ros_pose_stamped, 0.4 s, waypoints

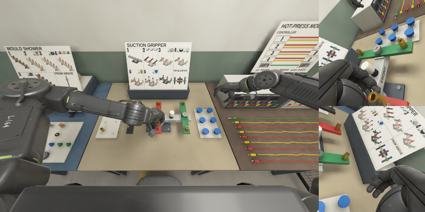R 508 -329 224, 0 1 -100, 77 64 0, 40, tips 13 13 105, 20 65 105, 5 66 105, -8 33 55, -18 32 50. L 385 5 173, 0 0 -100, -71 71 0, 11, tips 13 -28 104, 20 -51 105, 5 -52 105, -8 -36 47, -18 -35 43. Base. Head 0 52. Camera 129 -2 646, 61 0 -79, 0 -100 0
right_pose: {position: {x: 0.5083, y: -0.3288, z: 0.2238}, orientation: {x: -0.422, y: -0.906, z: -0.003, w: 0.001}}
right_gripper: {position: 0.0399}
right_thumb: {thumb_x: 0.0126, thumb_y: 0.0132, thumb_z: 0.1046}
right_index: {index_x: 0.0200, index_y: 0.0654, index_z: 0.1048}
right_middle: {middle_x: 0.0049, middle_y: 0.0660, middle_z: 0.1055}
right_ring: {ring_x: -0.0080, ring_y: 0.0335, ring_z: 0.0553}
right_little: {little_x: -0.0179, little_y: 0.0324, little_z: 0.0496}
left_pose: {position: {x: 0.3849, y: 0.0046, z: 0.1733}, orientation: {x: -0.383, y: 0.924, z: 0.001, w: 0.001}}
left_gripper: {position: 0.0106}
left_thumb: {thumb_x: 0.0128, thumb_y: -0.0280, thumb_z: 0.1039}
left_index: {index_x: 0.0197, index_y: -0.0506, index_z: 0.1050}
left_middle: {middle_x: 0.0055, middle_y: -0.0520, middle_z: 0.1048}
left_ring: {ring_x: -0.0082, ring_y: -0.0357, ring_z: 0.0475}
left_little: {little_x: -0.0182, little_y: -0.0348, little_z: 0.0426}
base: {forward: 0.0000, left: 0.0000, turn_left: 0.000}
head: {pan: -0.002, tilt: 0.909}

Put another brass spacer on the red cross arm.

right_pose: {position: {x: 0.5083, y: -0.3289, z: 0.2237}, orientation: {x: -0.421, y: -0.907, z: -0.002, w: 0.000}}
right_gripper: {position: 0.0402}
right_thumb: {thumb_x: 0.0128, thumb_y: 0.0132, thumb_z: 0.1046}
right_index: {index_x: 0.0200, index_y: 0.0662, index_z: 0.1051}
right_ring: {ring_x: -0.0081, ring_y: 0.0336, ring_z: 0.0546}
right_little: {little_x: -0.0178, little_y: 0.0325, little_z: 0.0497}
left_pose: {position: {x: 0.3830, y: 0.0057, z: 0.1663}, orientation: {x: -0.383, y: 0.924, z: -0.004, w: 0.003}}
left_gripper: {position: 0.0000}
left_thumb: {thumb_x: 0.0137, thumb_y: -0.0401, thumb_z: 0.1002}
left_index: {index_x: 0.0187, index_y: -0.0454, index_z: 0.1033}
left_middle: {middle_x: 0.0052, middle_y: -0.0451, middle_z: 0.1020}
left_ring: {ring_x: -0.0082, ring_y: -0.0351, ring_z: 0.0476}
left_little: {little_x: -0.0177, little_y: -0.0341, little_z: 0.0432}
base: {forward: -0.0001, left: 0.0001, turn_left: 0.000}
head: {pan: 0.001, tilt: 0.907}
